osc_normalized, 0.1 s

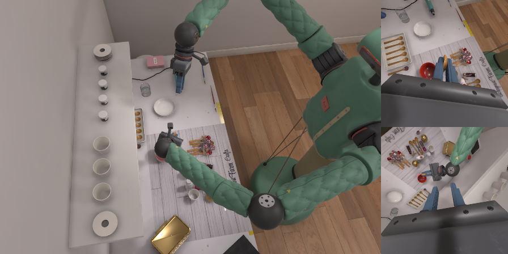R 815 -115 1417, 19 44 -88, 35 80 48, 31. L 848 -104 1051, -28 -65 -71, -86 49 -11, 7. Camera 906 576 2304, -10 -49 -86, -99 16 2

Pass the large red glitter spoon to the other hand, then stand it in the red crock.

[0.005, 0.004, -0.003, 0.000, 0.000, 0.000, 0.44, 0.007, 0.003, 0.000, 0.000, 0.000, 0.000, 1.00]
